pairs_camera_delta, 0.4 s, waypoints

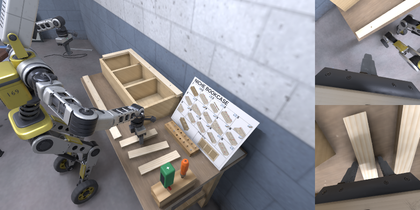R -104 185 989, -1 75 66, 45 60 -67, 60. L -635 -375 1256, -1 75 66, -20 65 -74, 0. Base. Camera 810, 1 -75 -66

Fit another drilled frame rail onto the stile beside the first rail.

R: position x=+0 y=+0 z=+0 grip=-26 | L: position x=+0 y=+0 z=+0 | base forward=+0 left=+0 turn_left=+0.0
